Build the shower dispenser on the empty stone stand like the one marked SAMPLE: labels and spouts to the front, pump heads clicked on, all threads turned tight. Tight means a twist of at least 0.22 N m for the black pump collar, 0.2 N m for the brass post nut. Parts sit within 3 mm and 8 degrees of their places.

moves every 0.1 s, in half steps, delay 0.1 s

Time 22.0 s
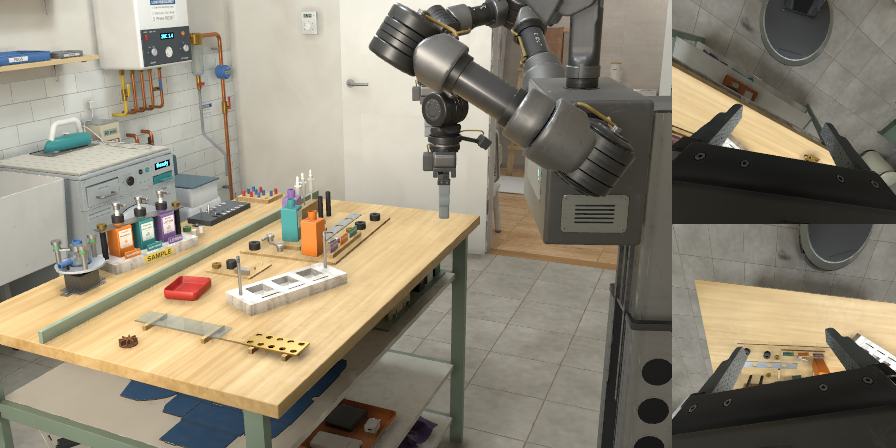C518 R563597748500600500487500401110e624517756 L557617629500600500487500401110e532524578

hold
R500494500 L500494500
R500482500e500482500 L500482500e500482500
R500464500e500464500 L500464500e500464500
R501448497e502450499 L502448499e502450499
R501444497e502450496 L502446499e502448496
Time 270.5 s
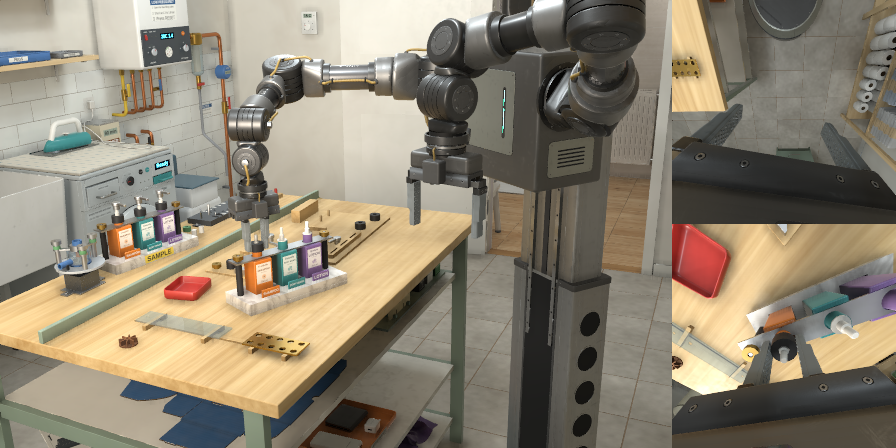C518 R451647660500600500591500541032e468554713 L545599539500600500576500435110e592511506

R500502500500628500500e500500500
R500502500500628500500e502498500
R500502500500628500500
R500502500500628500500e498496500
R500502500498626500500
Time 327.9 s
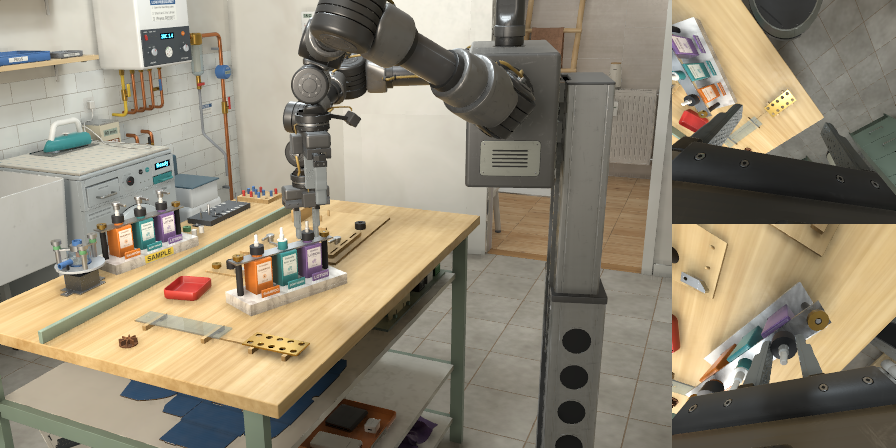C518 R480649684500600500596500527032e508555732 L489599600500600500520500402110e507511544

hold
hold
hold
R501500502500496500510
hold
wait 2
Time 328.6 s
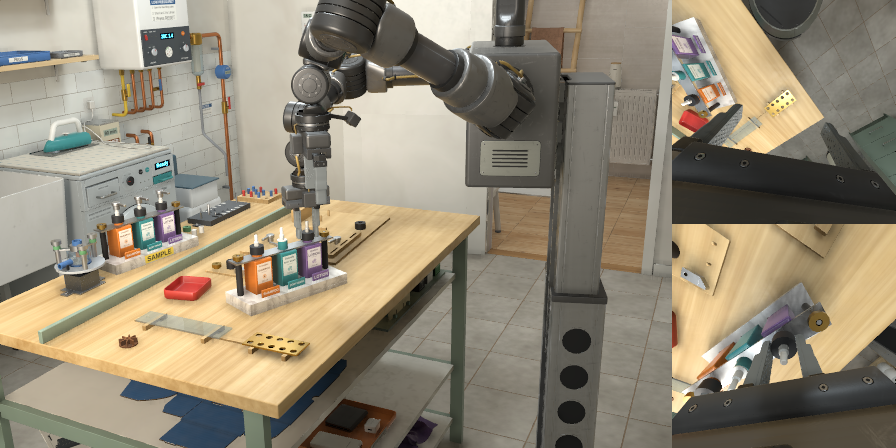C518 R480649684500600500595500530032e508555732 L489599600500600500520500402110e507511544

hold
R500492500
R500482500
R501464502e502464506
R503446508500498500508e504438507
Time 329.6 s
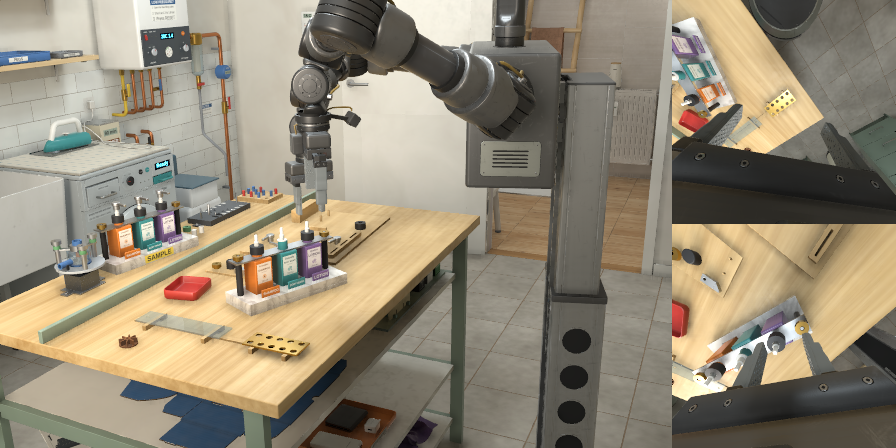C518 R482635691500600500592501540050e511541742 L489599600500600500520500402110e507512544

R540534620501454497500e540504601
R542542619500454500500e546508600
R542542619500454500500
R541540617500456500500
R541540622500454500500
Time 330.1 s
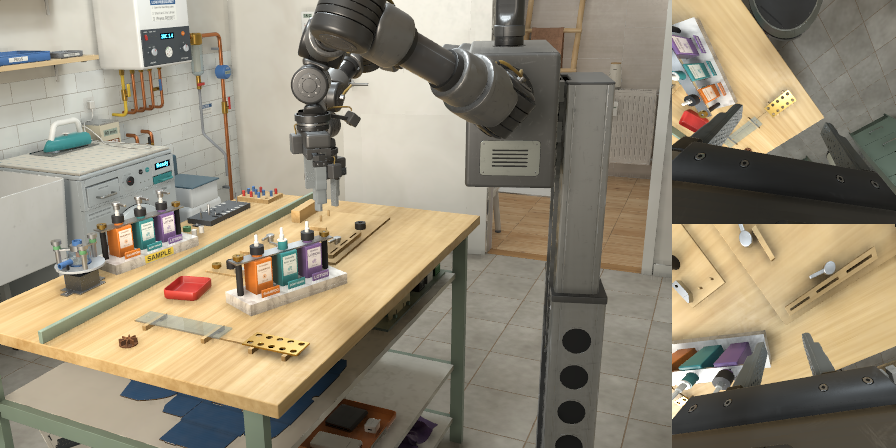C518 R493642722500600500567500574050e522542767 L489599600500600500520500402110e507511544

R540542620500454500500
R541542622500454500500e570532583
R540542620500454500500e579540582
R542542619500454500500e583544577
R542544619501454502500e582536568
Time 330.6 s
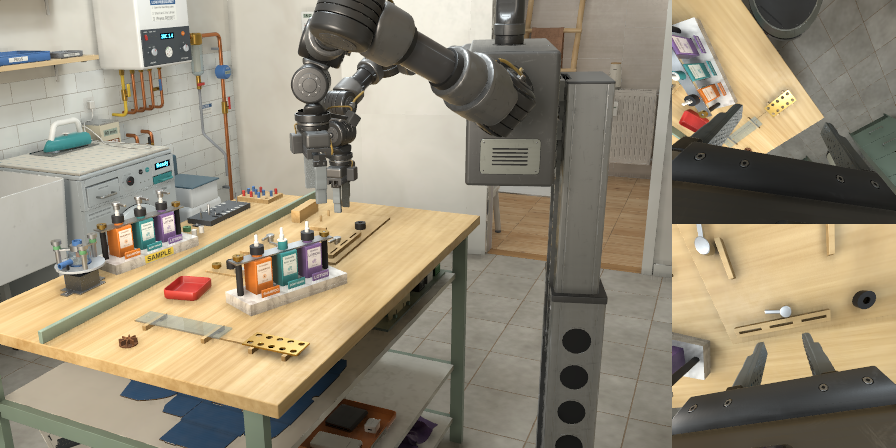C518 R503652752500600499534500594050e539549789 L489599600500600500520500402110e507511544

R539540618501454502500e580536557
R540546616503456501500e572536546
R535544602500460500500
R525536577500468500500
R518528551500478500500e528520513
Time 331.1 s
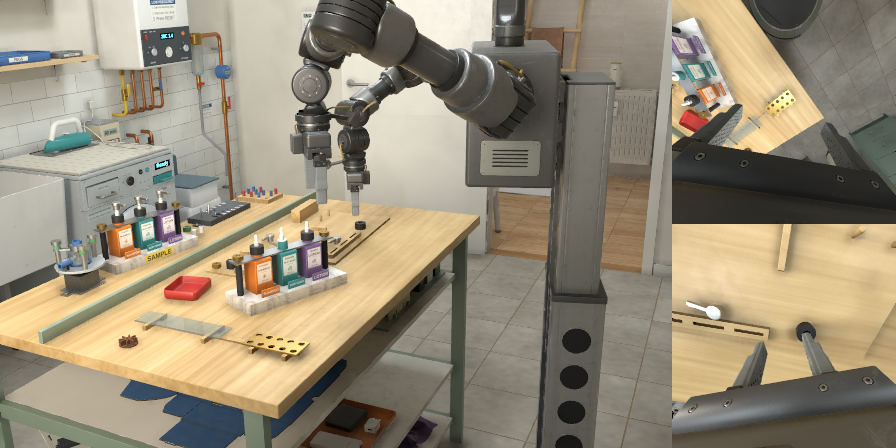C518 R512662779500600500500500600050e557558802 L490599600500600500520500402110e507511544

R507514524e517520508
R504506509501496502500
R501502502
hold
hold
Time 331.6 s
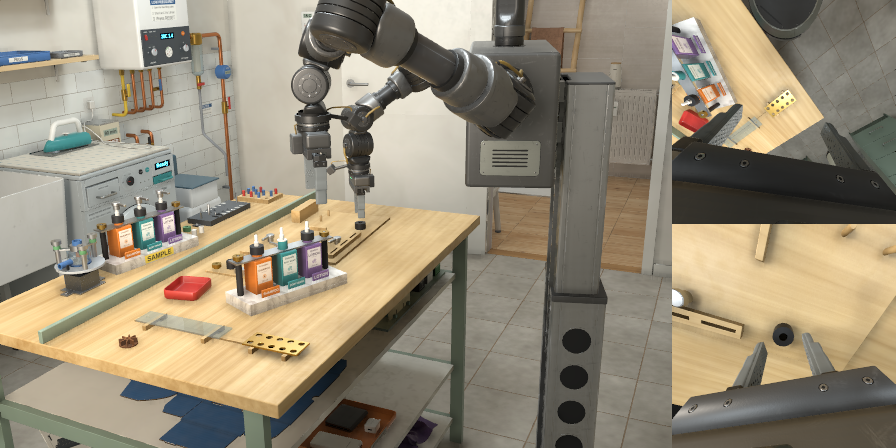C518 R515667788500600500487500599050e562561805 L489599600500600500520500402110e507511544

R499506498
R501514497
R501526497
R502536499
R502540499
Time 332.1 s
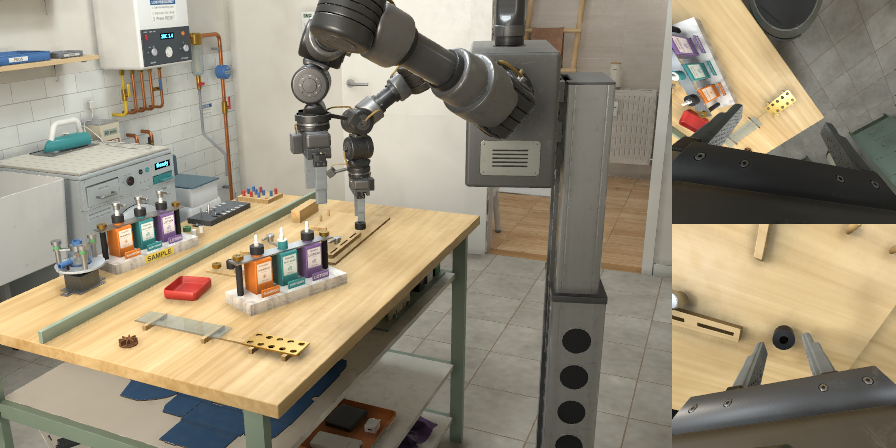C518 R515670788500600500487500599050e561563804 L489599600500600500520500402110e507511544

R502534499
R502522499
R500512500500500500460
R500504500500500500460
R500500500500500500460
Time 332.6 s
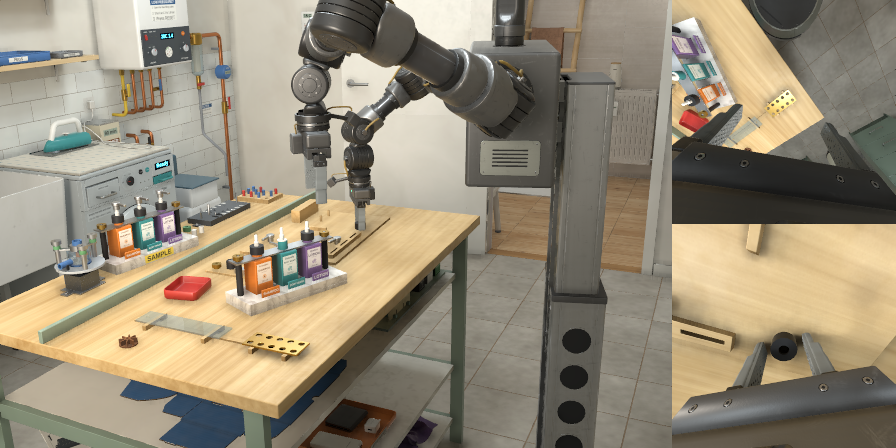C518 R515677788500600500487500599050e560567803 L489599600500600500520500402110e507511544

hold
R500500500
hold
hold
R500500500500500500460
R500500500500500500467
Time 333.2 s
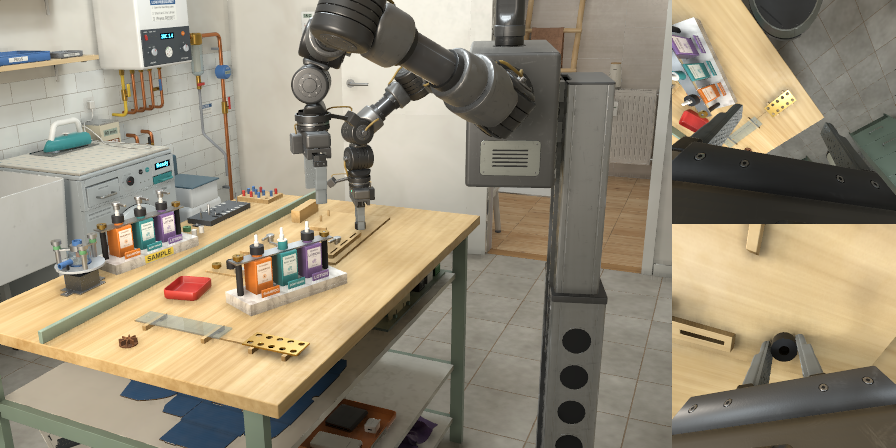C518 R515677788500600500487500599033e559567803 L489599600500600500520500402110e507511544

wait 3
R500490500
R500478500
R500464500
R502458499
R500460500
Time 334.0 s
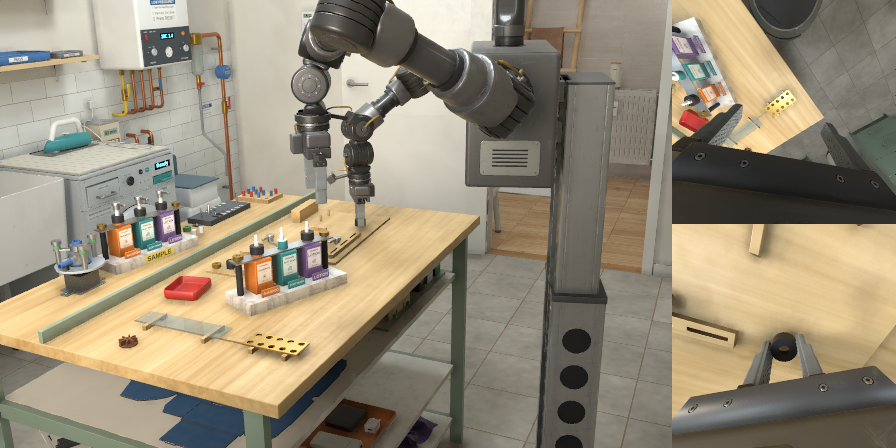C518 R515674788500600500487500599033e561565803 L489599600500600500520500402110e507511544

R500472500
R500486500
hold
hold
hold
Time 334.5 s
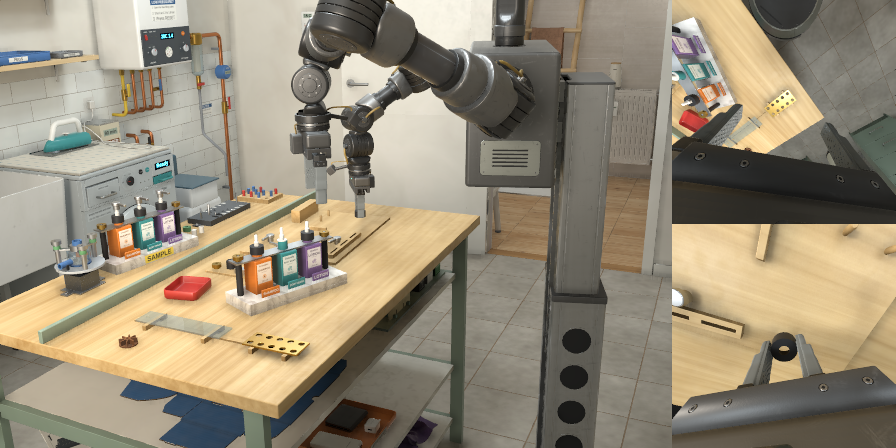C518 R515667788500600500487500599033e562562805 L489599600500600500520500402110e507511544

B500500501
B500500511
B500500528
R498500497 L501500497 B500500547
R496498493 L500502493 B500500557
R496496493502500499500 B500500557
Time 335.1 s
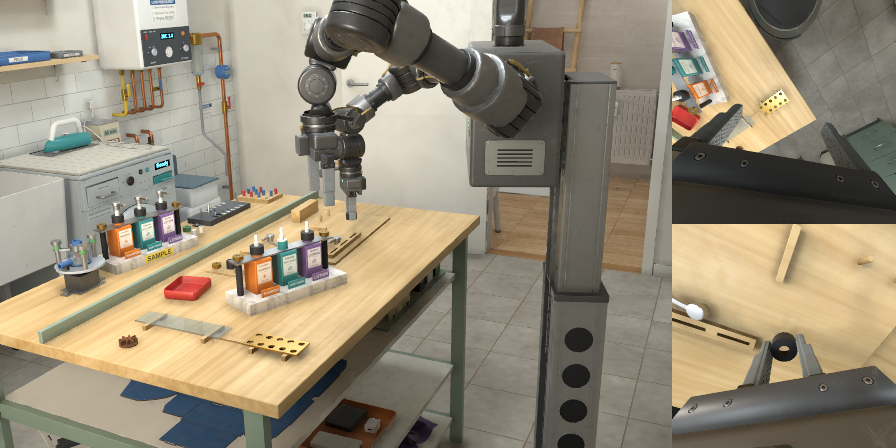C518 R506668782500600499480500598033e551562801 L494599593500600499527499404110e515511537

B500500550
B500500534
R504502505 B500500514
R506502509 L499496509
L498498507
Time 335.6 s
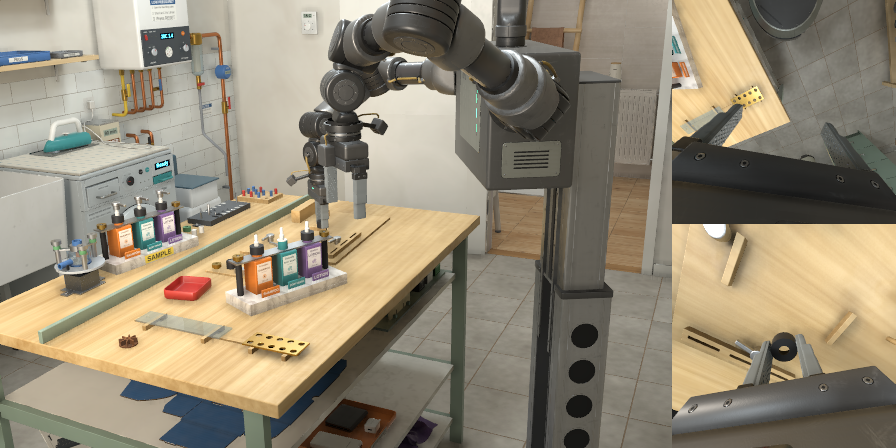C518 R487667764500600501465499594033e529562790 L504599575500600500542500409110e533512524

hold
R499500496
hold
hold
hold
